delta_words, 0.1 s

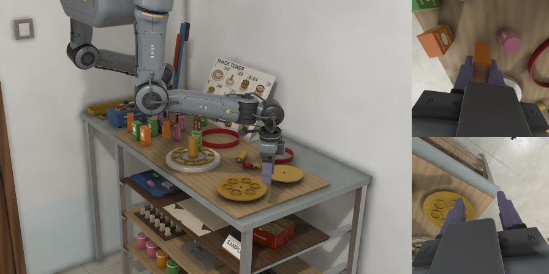R 200 777 1580, 0 100 0, -22 0 -97, 57. L -159 824 2162, 0 100 0, 98 0 22, 27. Base. Camera 935, 0 38 92, 100 -1 0

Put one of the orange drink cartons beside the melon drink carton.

R right 0 L right 27 up 25 near 37 cw 23 close 2 B500500500
